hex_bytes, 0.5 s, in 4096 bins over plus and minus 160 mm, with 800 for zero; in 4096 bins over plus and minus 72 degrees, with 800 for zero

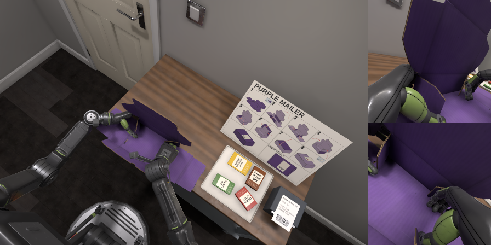R -29 943 265, -8 100 3, 42 0 91, 52, tips 15 11 124, 21 80 125, 3 76 123, -13 83 121, -28 85 109. L -131 926 395, 78 44 -45, -62 38 -69, 82, tips 16 2 125, 21 -94 125, 4 -94 125, -13 -95 122, -27 -94 107. Base. Camera 1810, 6 91 42, 100 -7 0

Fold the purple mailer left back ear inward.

7FF7FB7FD8008008006F78008008008008008008008008008008008008008008007B182A8288008008002AC7BE7EE7FD80080080D800800800800800800800800800800800800
